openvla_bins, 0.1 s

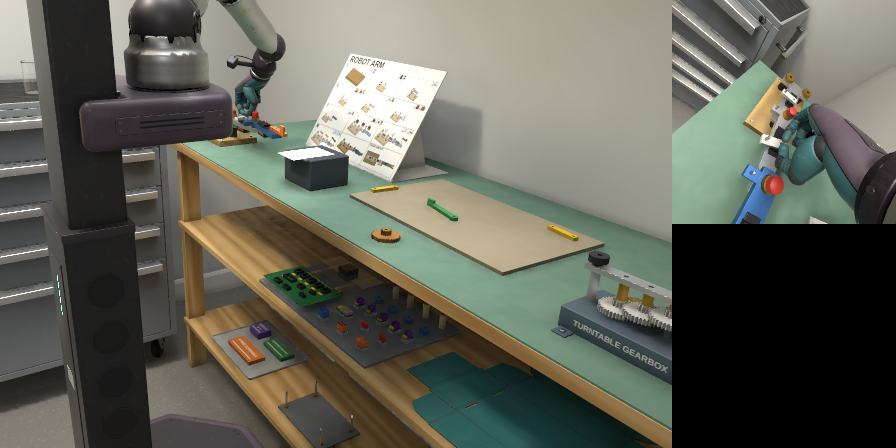R -258 -306 1791, -4 93 36, -59 -31 74, 0, tips 18 38 106, 19 56 107, 6 43 74, -10 40 66, -21 39 59. Base. Camera 1301, 4 -93 -36

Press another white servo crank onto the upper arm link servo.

128 128 128 128 134 130 0 128 128 128 128 129 128 128 128 128 128 128 128 128 128 128 128 128 128
